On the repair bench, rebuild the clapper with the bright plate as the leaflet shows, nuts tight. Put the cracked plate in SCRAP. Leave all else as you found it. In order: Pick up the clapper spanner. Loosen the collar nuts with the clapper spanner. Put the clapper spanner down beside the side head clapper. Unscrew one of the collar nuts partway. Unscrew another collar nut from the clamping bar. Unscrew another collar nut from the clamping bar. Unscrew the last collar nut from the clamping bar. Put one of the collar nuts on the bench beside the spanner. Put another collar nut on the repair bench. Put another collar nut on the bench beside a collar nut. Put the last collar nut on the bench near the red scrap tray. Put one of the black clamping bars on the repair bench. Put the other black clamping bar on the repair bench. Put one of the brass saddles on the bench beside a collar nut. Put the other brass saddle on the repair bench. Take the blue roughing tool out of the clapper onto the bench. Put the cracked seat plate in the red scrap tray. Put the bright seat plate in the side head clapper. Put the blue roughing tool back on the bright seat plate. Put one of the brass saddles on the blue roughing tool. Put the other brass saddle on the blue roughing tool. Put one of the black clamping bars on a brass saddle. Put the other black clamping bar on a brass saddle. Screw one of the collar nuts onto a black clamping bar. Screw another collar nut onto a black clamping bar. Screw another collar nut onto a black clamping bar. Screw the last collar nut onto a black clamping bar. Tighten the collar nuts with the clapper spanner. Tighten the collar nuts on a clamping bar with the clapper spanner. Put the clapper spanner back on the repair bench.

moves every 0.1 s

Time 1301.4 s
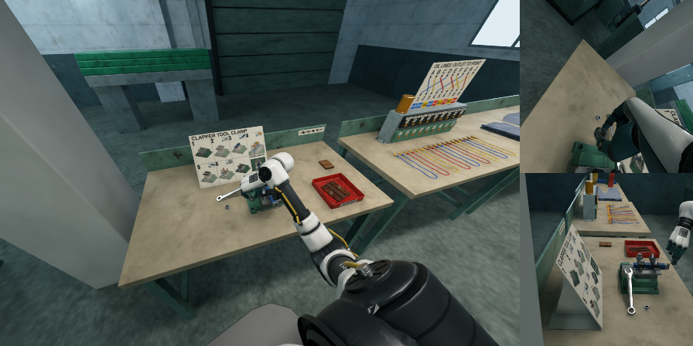C540 R494633368499597525400500494006t515531624i516560625m507545563r490541557l478541551e554621299

R541488531500481500500r499501499l500501500
R543501533500480500500
R543509533500480500500
R541512532500481500500
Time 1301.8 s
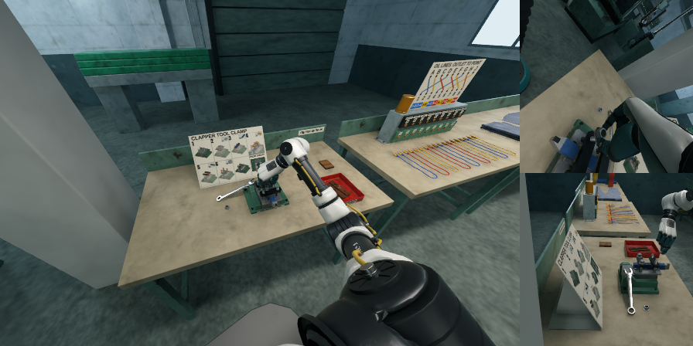C540 R510632381492597524405500468006t515531624i516560625m507545563r490542556l478542551e563608310

R538510530500482500500
R529508522500486500500
R516507511501492500500
R506506503501496500500
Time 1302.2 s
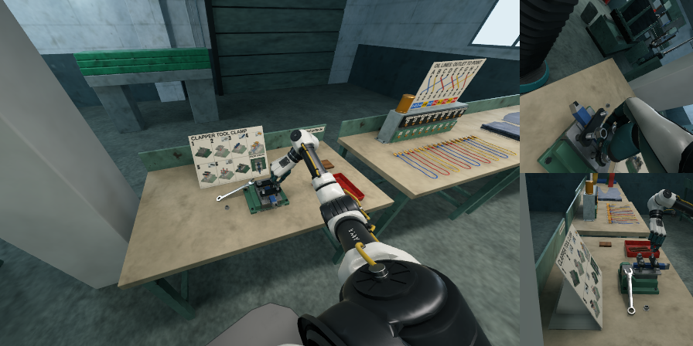C540 R521637390487597521413499451006t515531624i516560625m507545563r490542556l478542551e558600317

hold
hold
R500498498
hold
hold
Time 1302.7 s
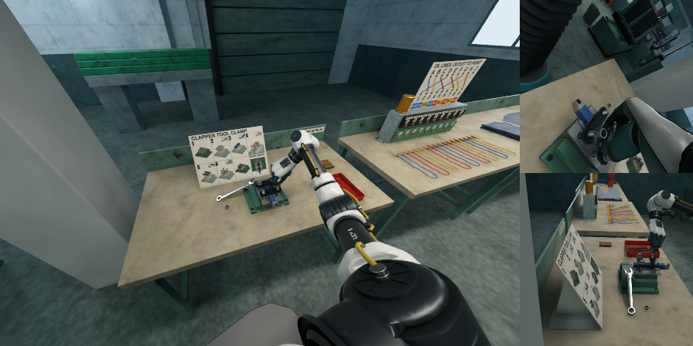C540 R522638391487597522414500449006t515531624i516560625m507545563r490542556l478542551e557600318

hold
hold
R500498497
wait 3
R499499498
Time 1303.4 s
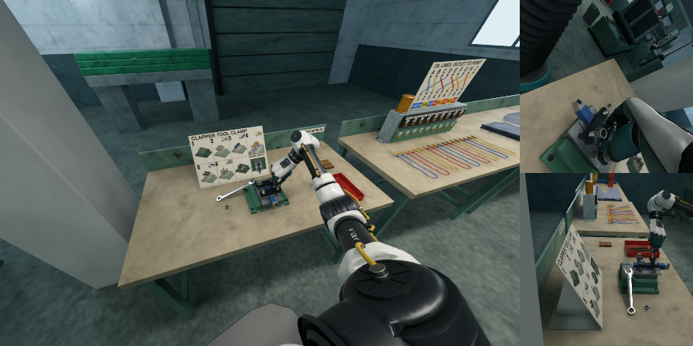C540 R522638391487597522414500450006t515531624i516560625m507545563r490542556l478542551e558600318

R499501498
R499504498
R499505498
R499506498
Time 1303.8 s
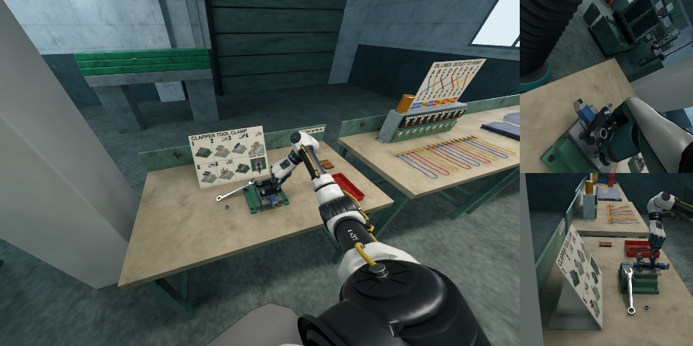C540 R522640391487597522414500450006t515531624i516560625m507545563r490542556l478542551e557601317

R499507498
R500506498
R500503498
R500500498
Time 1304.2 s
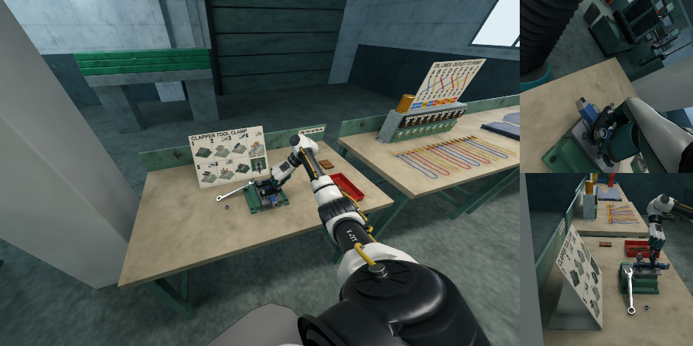C540 R522643390487597522414500450006t515531624i516560625m507545563r490542556l478542551e557602317

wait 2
Rt502514496r500501499
hold
R500498498500511499500
R499498498499531498500
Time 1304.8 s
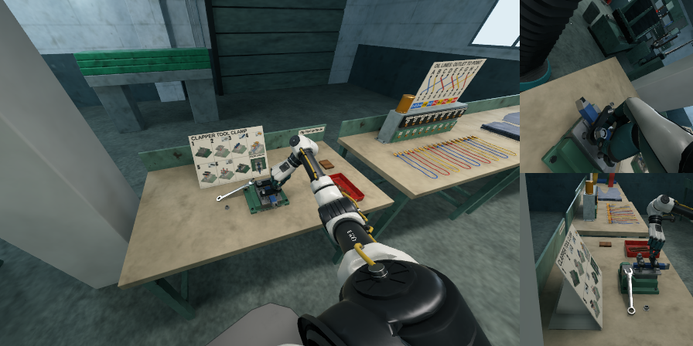C540 R522643390488597522412500453006t515531624i516560625m507545563r490543556l478542551e558602316

R499498497498546499500
R498498498497553500500
R498498498496554501500
R497498499495553502500
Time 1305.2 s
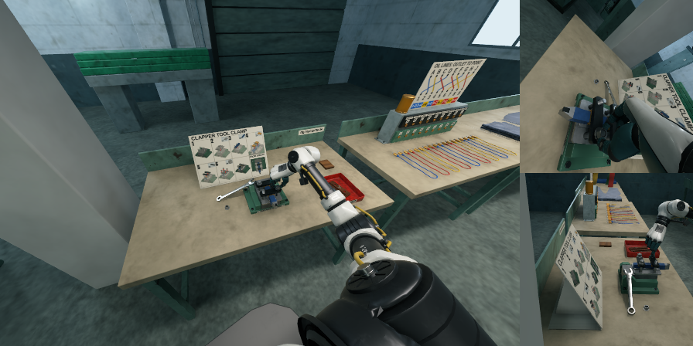C540 R522643391504598520401501517006t514532624i515561625m507545563r490543556l478542551e569609305

R498498500494554504500
R498498500493555506500t504514496
R499498500492556508500
R500498499493557511500
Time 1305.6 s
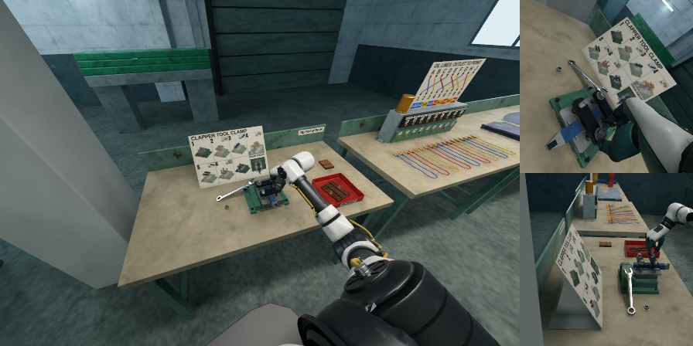C540 R522643391507600506437500578006t513532624i515561625m507545563r490543556l478542551e565616299

R500498499495558513500
R500498498498559513500
R500498497500560513500
R499499496502560512500t505514496
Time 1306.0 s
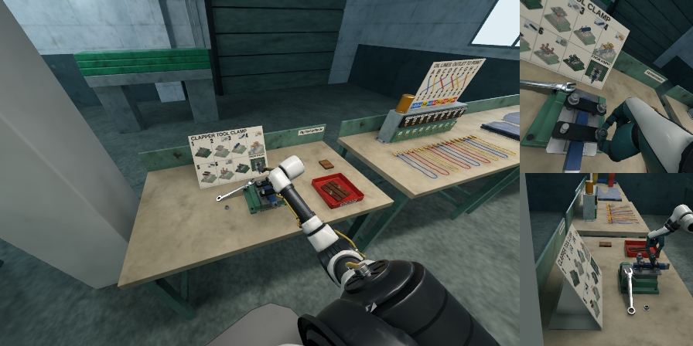C540 R522643391490600502511499599006t514532624i515561625m507545563r490543556l478542551e554623296

R498499496504559510500
R497499496505559507500
R496499496505559505500
R495499497504559502500
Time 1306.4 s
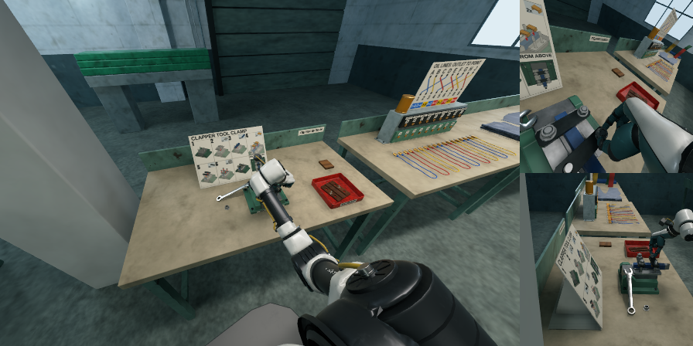C540 R522643390486597518579500562006t515532624i515561625m507545563r490543556l478542551e535625295

R495499498502559501500
R495498499502557501500
R495498499504554503500
R496498499504538502500
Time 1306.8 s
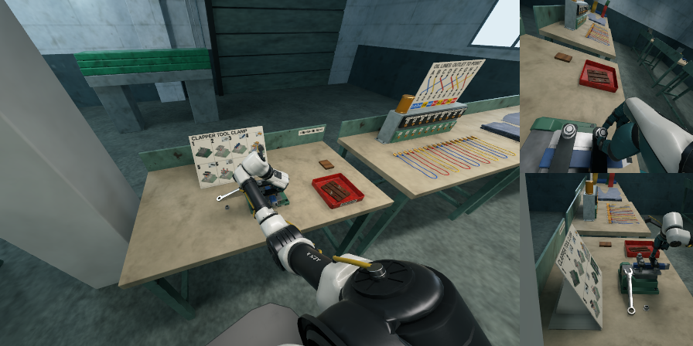C540 R522643390501596527599501490006t515533624i515562625m507545563r490543556l478542551e519616305

R497498499502518501500
hold
hold
R499497500498497499500t504511496i502487496
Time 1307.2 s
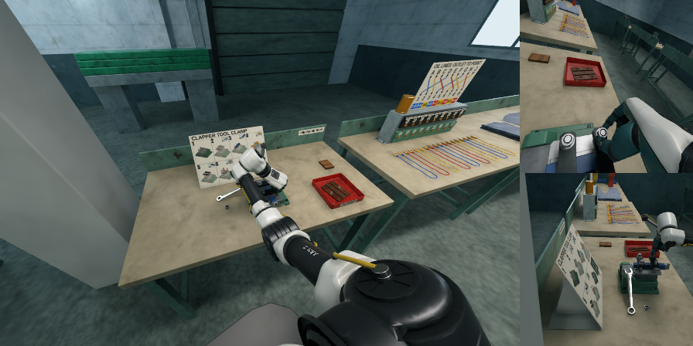C540 R522643390505596528597502474006t515533624i515562625m507545563r490543556l478542551e517612308

R500497500496491498500t502505499i501495499
R501497500496474498500t500499500i500501500
R502497500498457500500t500497500i500503500
R503498499499445500500t500495500i500504500
